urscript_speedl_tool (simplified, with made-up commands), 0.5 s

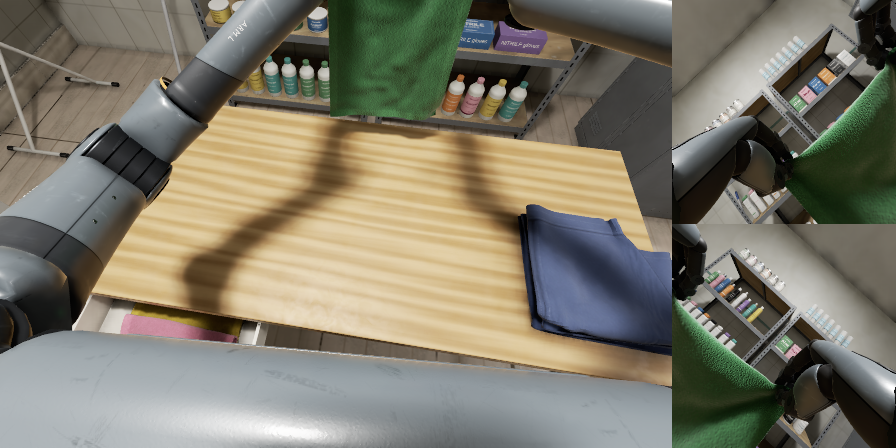R 225 198 627, 10 71 70, -3 -70 71, 1, tips 16 43 121, 25 60 125, 6 60 126, -13 52 121. L -1 205 661, 10 72 69, -24 69 -68, 0, tips 19 -45 120, 25 -62 125, 6 -59 125, -13 -54 121. Base. Head 5 62. Camera 1483, 0 88 47, 100 0 0

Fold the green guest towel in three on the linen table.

right: speedl(in_tool([-0.001, 0.005, 0.004, 0.00, 0.00, 0.00]), a=5)
right: rq_move(255)
right: set_thumb([0.000, 0.000, 0.000])
right: set_index([0.000, 0.000, 0.000])
right: set_middle([0.000, 0.000, 0.000])
right: set_ring([0.000, 0.000, 0.000])
left: speedl(in_tool([-0.001, -0.007, 0.005, 0.00, 0.00, 0.00]), a=5)
left: rq_move(255)
left: set_thumb([0.000, 0.000, 0.000])
left: set_index([0.000, 0.000, 0.000])
left: set_middle([0.000, 0.000, 0.000])
left: set_ring([0.000, 0.000, 0.000])
set_base([0.000, 0.000, 0.000])
set_head([0.00, 0.00])
